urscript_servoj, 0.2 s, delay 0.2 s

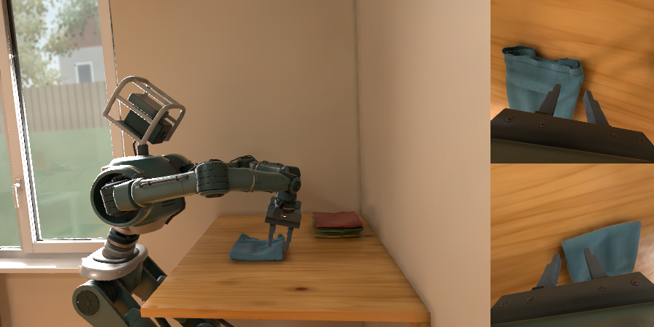R joints 101 16 -109 75 -63 82 -37, 490 -50 55, -21 8 -97, -98 -1 21, 44. L joints 90 26 -91 80 102 -92 -36, 490 97 56, -19 -8 -98, 98 -1 -19, 44. Torso joints 266. Base. Camera 579 -1209 451, -16 98 -11, 99 15 -6
servoj([1.7659, 0.2829, -1.8951, 1.3024, -1.0940, 1.4248, -0.6483]) # right
rq_move(152) # right
servoj([1.5777, 0.4464, -1.5892, 1.3885, 1.7862, -1.6068, -0.6269]) # left
rq_move(153) # left
set_torso([0.266])
set_base([0.000, 0.000, 0.0000])

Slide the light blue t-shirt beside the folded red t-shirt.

servoj([1.7524, 0.2850, -1.9004, 1.3202, -1.1116, 1.3931, -0.6381]) # right
servoj([1.5622, 0.4490, -1.5938, 1.3976, 1.7741, -1.5921, -0.6242]) # left
set_base([0.000, 0.000, 0.0001])
